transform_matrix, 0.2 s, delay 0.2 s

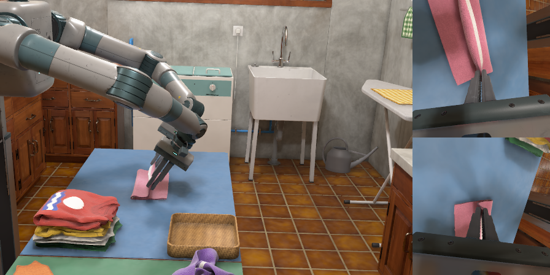R 505 -97 832, -54 5 -84, -84 2 54, 6. L 491 119 831, -54 -6 -84, -84 2 54, 4. Base. Camera 689 -1603 1476, 0 96 -30, 100 1 3
right matrix: -0.044 -0.840 -0.541 0.505 -0.999 0.023 0.046 -0.097 -0.026 0.542 -0.840 0.832; gripper: 0.006
left matrix: 0.014 -0.841 -0.541 0.491 -0.998 0.023 -0.061 0.119 0.064 0.541 -0.839 0.831; gripper: 0.004
base: 0.000 0.000 0.000

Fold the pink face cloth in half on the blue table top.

right matrix: -0.045 -0.806 -0.590 0.521 -0.999 0.022 0.046 -0.096 -0.024 0.591 -0.806 0.816; gripper: 0.007
left matrix: 0.018 -0.809 -0.587 0.508 -0.998 0.023 -0.062 0.120 0.064 0.587 -0.807 0.816; gripper: 0.000
